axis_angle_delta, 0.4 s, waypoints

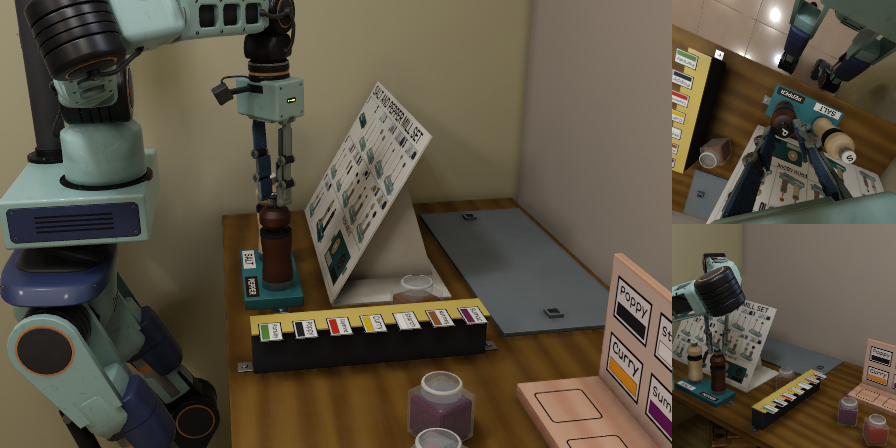R 303 -76 191, 0 -2 -100, -63 78 -1, 33. Base. Camera 235 -1287 599, 13 92 -36, 99 -14 -1

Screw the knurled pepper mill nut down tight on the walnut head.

position: 0.0 0.0 0.0; rotation: 0.05 0.11 -0.99 0.2; gripper: 0.0
